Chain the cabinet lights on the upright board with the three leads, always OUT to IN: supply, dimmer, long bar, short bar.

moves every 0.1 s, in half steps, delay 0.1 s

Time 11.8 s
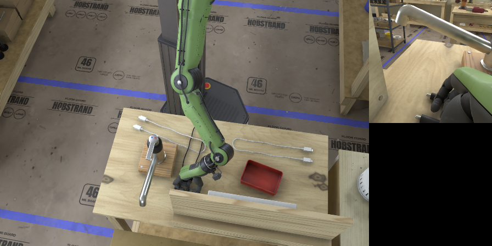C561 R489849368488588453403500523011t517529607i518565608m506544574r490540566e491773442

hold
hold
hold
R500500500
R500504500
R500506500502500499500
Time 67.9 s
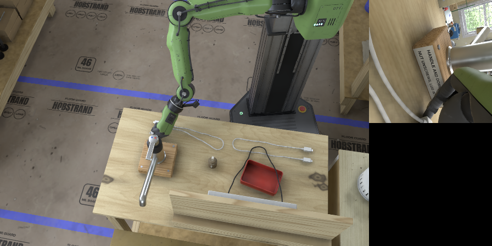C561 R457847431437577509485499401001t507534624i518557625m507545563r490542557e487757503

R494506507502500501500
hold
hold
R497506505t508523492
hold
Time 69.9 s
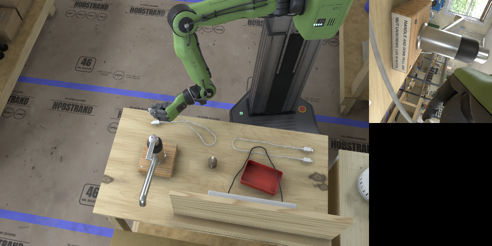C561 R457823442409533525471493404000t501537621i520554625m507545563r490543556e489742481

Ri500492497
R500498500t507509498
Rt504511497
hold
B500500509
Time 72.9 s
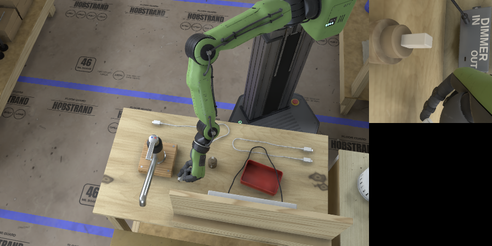C561 R485843380431570485536515408000t501539621i522553624m507545563r490543556e504744452

R503506488510468470500i499482491
R506498493508466469500t516516496i500483492
R506492500506466470500t516519494i501480491
R509484505501464471500i502481491
R514482508497464472500t514522493
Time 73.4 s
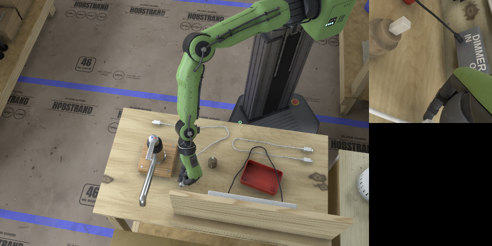C561 R486844377455586475562510422000t502536622i518555625m507545563r490543556e502748457

R521490499491476487500t513521493
R526504488486492505500
R526512480485508519500t511514497i499487495
R519514482486518523500t510509499i498493497
R506510491490516516500
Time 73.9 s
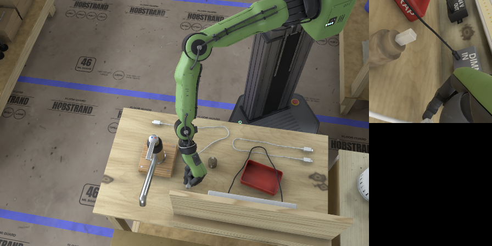C561 R491843375464585462573501432000t503536622i519555625m507545563r490543556e500753462

R496510501493508504500t508511498i500491497
R493512502491504502500t504512497
R498512501493504502500t503509498i501492498
R502508501495502503500t501503499i501497499
Rt500499500i500500499
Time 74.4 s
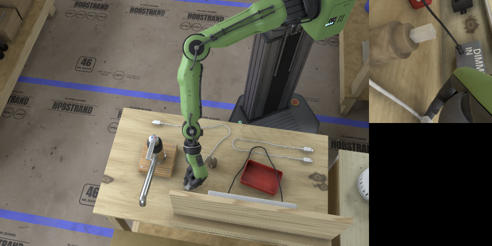C561 R491846374454579459567500425003t507534624i517558626m507545563r490543556e500760466

Rt500498500i499502499
Rt500497500i499503500
Rt501496500i500504500
R500498500t504493500i499508500m500499505r500498504
R500498500502500501500t506495500m500499504r500499505
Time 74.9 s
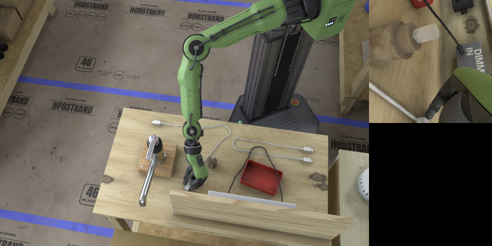C561 R491847374454578459567500425009t507529624i516562625m507545563r490543556e500761467

R500496500t506497500m499500506r500499506
R499488496504502501500m499500506r500499506
R498480491506508500500m500500506r500499505
R497480489501524496500t501500500m500499504
R495484488494542490500m500500502
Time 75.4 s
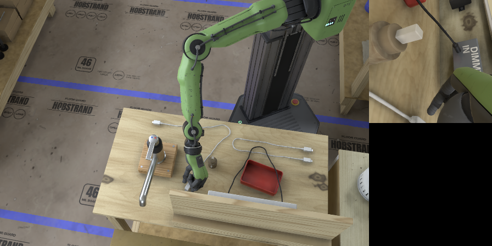C561 R491844373452580463563502423016t514525624i515569625m506544572r490541565e500757464

R492486492489550487500m500500502
R493488496485550486500
R494490500483548485500
R493490502483548485500
R495488505481548485500
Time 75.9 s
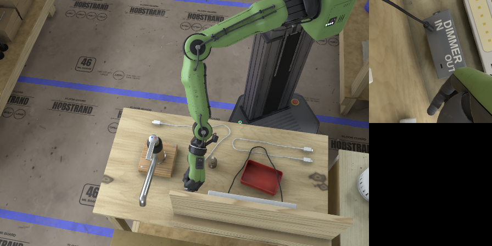C561 R489841372449583476524487404016t514525624i515569625m506543574r490541565e500757464

R496486507479548484500
R495486509479546484500
R497484512477546486500
R499484512477546486500
R498482514476544488500
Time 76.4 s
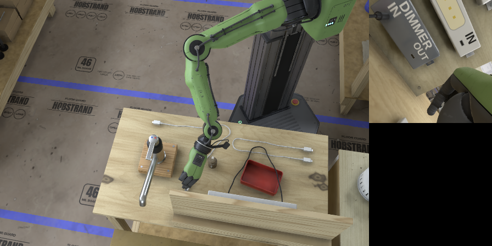C561 R488837375452586482478468408016t514525624i515569625m506543574r490541565e500760465

R498484514480538490500
R501486513484528491500
R502492509491516495500
R499496502
hold
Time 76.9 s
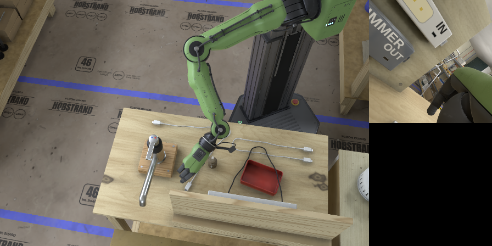C561 R487834378454587481453458422016t514525624i515569625m506543574r490541565e500764467

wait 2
Rt500496501i499505501
Rt500485502i499517502
Rt500472501i499529500
Rt501469498i501530497
Rt501477497i501520496
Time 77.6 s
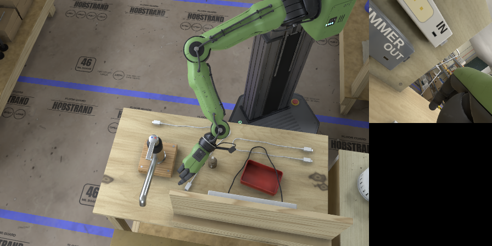C561 R487834377454587481453459422038t514511626i514585627m506543574r490541565e500764467

hold
hold
Ri500501500
Rt500507501i500493502
R498498499495506497500t500511501i500482499
R496496499489514493500t500514501
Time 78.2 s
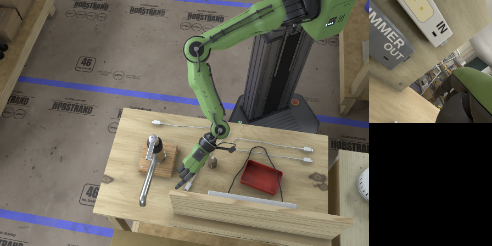C561 R487834377454587481453459422069t515490624i515604624m506543574r490541565e500764467

R494494500483526487500t500511497i500488491
R492494500477534484500t500511491i501488484
R492496500474538481500t500513483i501489486
R496498501474538481500i501490491
R500502500476538481500t501511490i501491498
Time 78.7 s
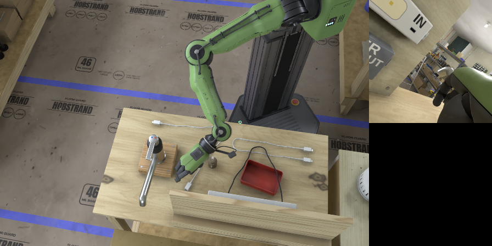C561 R486834377459589478435455439038t516508619i516579612m506543574r490541565e503772468

R504504501477538479500t501510497i501495500
R508506502477540479500i500498500
R510506503477540479500t500501499i501497499m500500499
R514508502478540480500t500497500i500498500m499500500
R516510502478538480500t500500499
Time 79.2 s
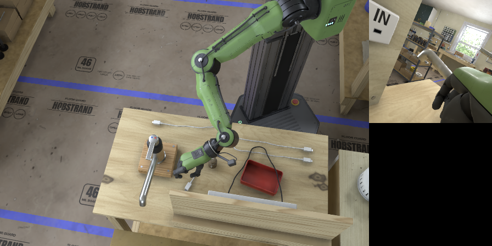C561 R488835377468590471410462481018t517524607i517570607m506543574r490541565e509784466

R518512503478540480500t500501500i500499500
R517514505480542482500t500507498i501494498m501500498r500500499
R517514507482542483500t500501500i500499500m501500500r500500501
R517516507481542485500t500505499i500496499m500500499r500500499
R517516507481544485500t500500501i499504501m500500501r500500501
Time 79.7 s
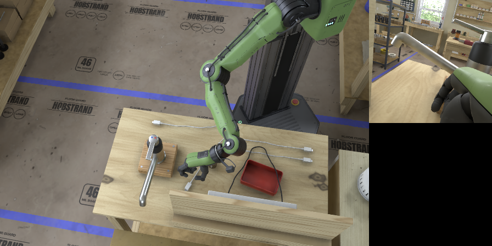C561 R492838377472589466405477518014t517525605i518565607m506543573r490541565e517793461

R518516509485544486500
R516512509488534491500
R513508506491524494500
R507504504497512497500
hold
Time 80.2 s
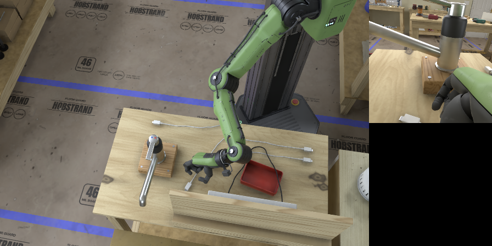C561 R497842379469588463417493555015t517526606i517569607m506543574r490541566e525798456

R500500500500500500500
hold
hold
R492504492498500499500
R480510482497502497500
R471522478495500497500
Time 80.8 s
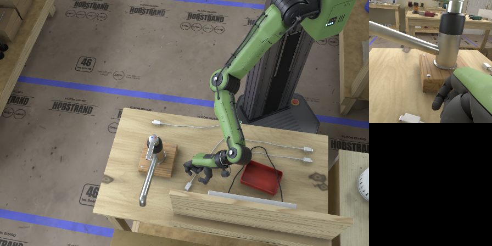C561 R496843379469588463417494556015t517526606i517569607m506543574r490541566e526798455

R469532477495498495500
R479532484
R491524494501498496500
R500518500
R502514501501498498500
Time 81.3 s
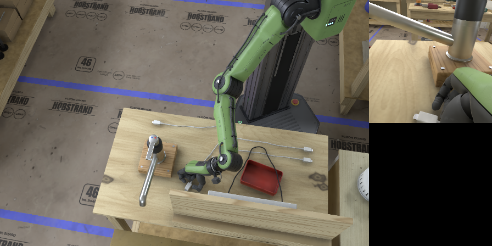C561 R490850374473588461417499556015t517526606i517569607m506543574r490541566e528798452

R502508501
hold
Rt500499500
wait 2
R500502500
R501504498502498499500t500503500i500497500
Rt501504500i501495500
hold
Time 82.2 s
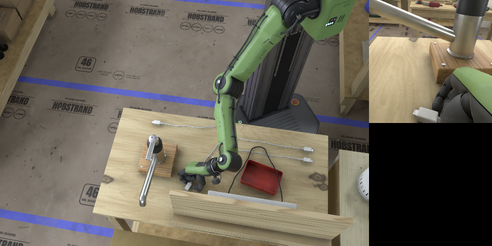C561 R491852374475589461416500555015t517526606i517568607m506543574r490541566e529798451

Ri500495500
Rt500502501i500495501
hold
Rt499503500i500495500
Rt500503500i501495500
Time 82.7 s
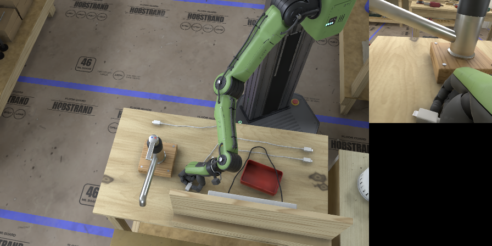C561 R491852374475589462416500554008t518530606i518562608m506543574r490541566e529798451

Rt499502500i500499500
Rt500501499i501498499r500500499
Rt500503498i501497498m500500497r500500497
hold
Ri500495498m500500497r500500497
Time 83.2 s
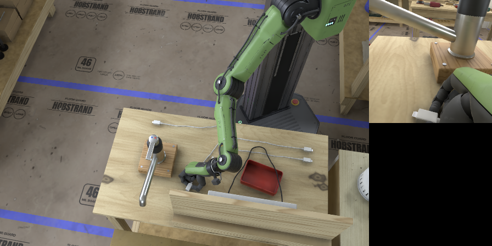C561 R491852374475589462416500554004t518532606i519559608m506543572r490541564e529798451

Rm500500497r500500497
hold
Rt499504498i501493497m500500497r500500497
Rt501512494i503487493m500500497r500501498
Rt502520489i505480487r500501498
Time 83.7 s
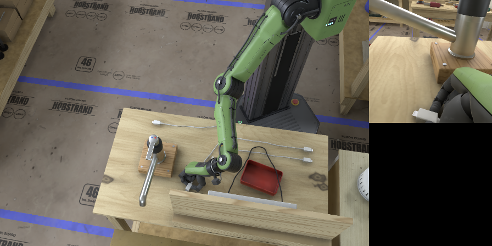C561 R491852374475589462416500554004t518532606i518559608m507543569r490541560e529798451

Rt502523485i504477483m500501497r500501498
Rt502524486i502476483r500501498
Rt502524485m500501498r500501498
Rt502524484m500501498
Rr500501499
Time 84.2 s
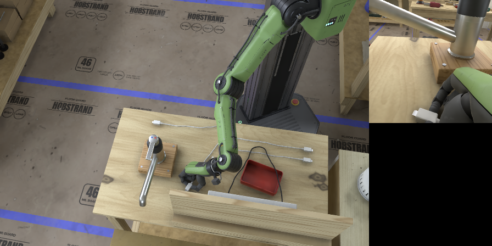C561 R491852374475589462416500554004t519532607i519559609m507545564r490543557e529798451

hold
hold
hold
hold
R501484498499500502500
R499464498501498504500
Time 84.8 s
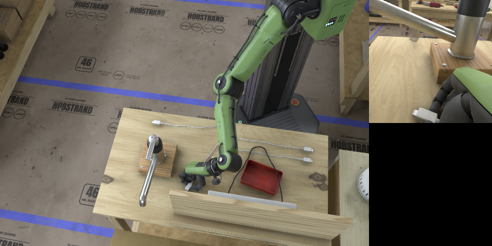C561 R491852374475589462416500554004t519533607i519559609m507545563r490543556e529798451

R498450501503488511500t501523484i505478483r500500499
R498454508504476516500t500519488i504481487m500500499
R502466509504474516500t500514491i503485490m500501498r500501498
R502482507504480509500t499512493i502487492
R503496503501488504500r499500500
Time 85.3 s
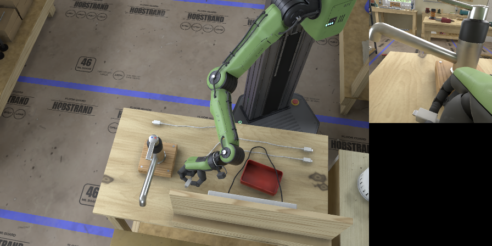C561 R490842375472587461411491544004t519533607i518559609m507545562r490544555e522795456

Rm500499501r500499501
R502500499500500500500
R500498500
hold
B500500501
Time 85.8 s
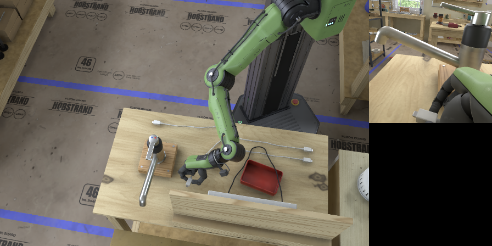C561 R491841375472587460408488538004t518533607i518559609m507545562r490543555e521795458

B500500511
B500500525
R502500499 B500500534
R504500499 B500500529
hold
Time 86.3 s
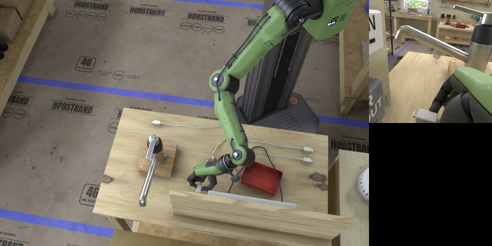C561 R502841367475587458406488531004t518533607i518559609m507545562r490543556e525795453

R498500501
hold
hold
hold
hold
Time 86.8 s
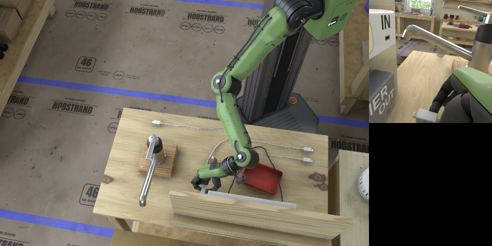C561 R503841366475587457405488530004t518533607i518559609m507545562r490543556e527795451

R511486505498484506500
R521476508497472512500
R516482509498478508500
hold
hold
